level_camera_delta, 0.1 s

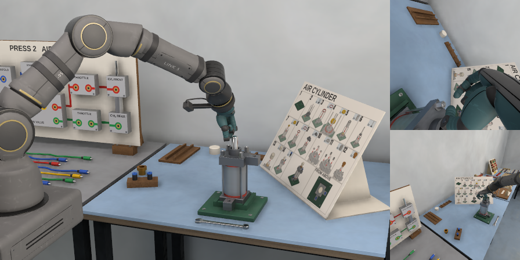R 81 441 1440, 17 98 -5, 27 0 96, 8, tips 14 25 90, 15 55 92, 6 37 63. Base. Camera 1414, -1 27 96, 100 2 0

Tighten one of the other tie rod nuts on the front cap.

R499506500500500500499t500499500i500501500m500500500 B500500500
